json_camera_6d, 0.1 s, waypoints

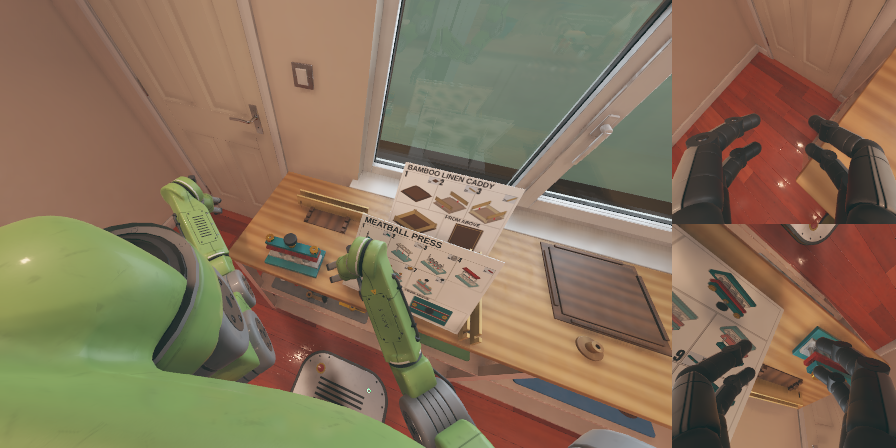R 35 142 701, -12 29 95, -95 23 -19, 71, tips 18 -43 147, 18 44 147, -18 43 147, -18 -43 146. L -489 -56 836, -32 9 94, 94 -13 33, 53, tips 18 34 147, 18 -34 147, -18 -35 146, -18 34 146. Base. Camera 1610, 0 -59 -81
{"right": {"position": [0.035, 0.142, 0.701], "rotation": [0.277, 0.929, -0.243, -0.953, 0.234, -0.192], "gripper": 0.071, "thumb": [0.018, -0.043, 0.147], "index": [0.018, 0.044, 0.147], "middle": [-0.018, 0.043, 0.147], "ring": [-0.018, -0.043, 0.146]}, "left": {"position": [-0.489, -0.056, 0.836], "rotation": [-0.155, -0.987, 0.042, 0.936, -0.133, 0.327], "gripper": 0.053, "thumb": [0.018, 0.034, 0.147], "index": [0.018, -0.034, 0.147], "middle": [-0.018, -0.035, 0.146], "ring": [-0.018, 0.034, 0.146]}, "base": [0.000, 0.000, 0.000]}

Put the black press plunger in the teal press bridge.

{"right": {"position": [0.082, 0.170, 0.684], "rotation": [0.257, 0.914, -0.314, -0.963, 0.216, -0.159], "gripper": 0.071, "thumb": [0.018, -0.043, 0.147], "index": [0.018, 0.044, 0.147], "middle": [-0.018, 0.043, 0.147], "ring": [-0.018, -0.044, 0.146]}, "left": {"position": [-0.488, -0.056, 0.836], "rotation": [-0.156, -0.987, 0.051, 0.936, -0.131, 0.328], "gripper": 0.053, "thumb": [0.018, 0.035, 0.147], "index": [0.018, -0.035, 0.146], "middle": [-0.018, -0.035, 0.146], "ring": [-0.018, 0.034, 0.146]}, "base": [0.000, -0.001, 0.001]}
